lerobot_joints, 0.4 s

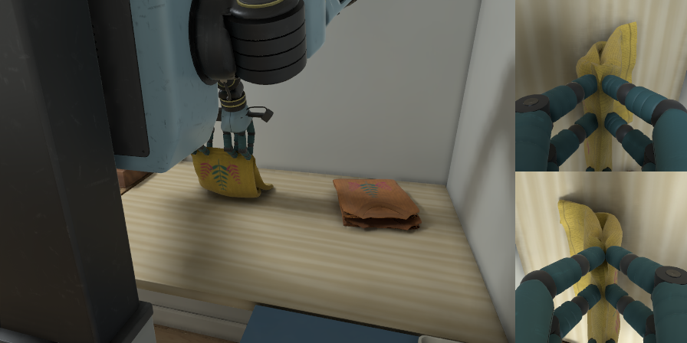R joints 114 20 -129 114 -102 55 98, 452 -66 153, 32 -1 -95, -95 2 -32, 0, tips 19 -5 131, 19 11 133, -19 10 132, -19 -7 131. L joints 85 29 -100 112 -118 78 87, 454 49 153, 32 -1 -95, 95 -2 32, 0, tips 19 7 131, 19 -9 132, -19 -9 131, -19 9 132. Torso joints 756. Base. Camera -401 -365 465, 89 27 -38, 28 -96 -2
{"right_j1.pos": 114.0, "right_j2.pos": 20.1, "right_j3.pos": -129.1, "right_j4.pos": 114.4, "right_j5.pos": -102.2, "right_j6.pos": 54.5, "right_j7.pos": 97.8, "right_grip.pos": 0, "right_thumb_x.pos": 18.5, "right_thumb_y.pos": -4.6, "right_thumb_z.pos": 131.4, "right_index_x.pos": 18.6, "right_index_y.pos": 10.9, "right_index_z.pos": 132.5, "right_middle_x.pos": -18.6, "right_middle_y.pos": 9.7, "right_middle_z.pos": 131.9, "right_ring_x.pos": -18.6, "right_ring_y.pos": -6.9, "right_ring_z.pos": 131.4, "left_j1.pos": 85.5, "left_j2.pos": 29.1, "left_j3.pos": -100.3, "left_j4.pos": 112.2, "left_j5.pos": -117.7, "left_j6.pos": 78.2, "left_j7.pos": 86.9, "left_grip.pos": 0, "left_thumb_x.pos": 18.9, "left_thumb_y.pos": 7.2, "left_thumb_z.pos": 130.8, "left_index_x.pos": 18.6, "left_index_y.pos": -9.3, "left_index_z.pos": 132.4, "left_middle_x.pos": -18.6, "left_middle_y.pos": -9.0, "left_middle_z.pos": 131.4, "left_ring_x.pos": -18.6, "left_ring_y.pos": 9.4, "left_ring_z.pos": 132.2, "t1.pos": 756.3, "forward.pos": 0.0, "left.pos": 0.0, "turn_left.pos": 0.0}

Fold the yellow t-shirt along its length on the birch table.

{"right_j1.pos": 107.5, "right_j2.pos": 19.5, "right_j3.pos": -130.0, "right_j4.pos": 120.2, "right_j5.pos": -116.2, "right_j6.pos": 57.7, "right_j7.pos": 110.6, "right_grip.pos": 0, "right_thumb_x.pos": 18.4, "right_thumb_y.pos": 25.8, "right_thumb_z.pos": 108.9, "right_index_x.pos": 18.6, "right_index_y.pos": -35.5, "right_index_z.pos": 94.6, "right_middle_x.pos": -18.6, "right_middle_y.pos": -33.7, "right_middle_z.pos": 96.0, "right_ring_x.pos": -18.6, "right_ring_y.pos": 34.7, "right_ring_z.pos": 95.6, "left_j1.pos": 81.5, "left_j2.pos": 29.0, "left_j3.pos": -105.2, "left_j4.pos": 118.0, "left_j5.pos": -127.5, "left_j6.pos": 78.0, "left_j7.pos": 95.2, "left_grip.pos": 0, "left_thumb_x.pos": 18.2, "left_thumb_y.pos": -22.8, "left_thumb_z.pos": 110.6, "left_index_x.pos": 18.6, "left_index_y.pos": 35.5, "left_index_z.pos": 94.6, "left_middle_x.pos": -18.6, "left_middle_y.pos": 33.0, "left_middle_z.pos": 97.0, "left_ring_x.pos": -18.6, "left_ring_y.pos": -34.7, "left_ring_z.pos": 95.4, "t1.pos": 756.5, "forward.pos": -0.2, "left.pos": 0.0, "turn_left.pos": 0.0}
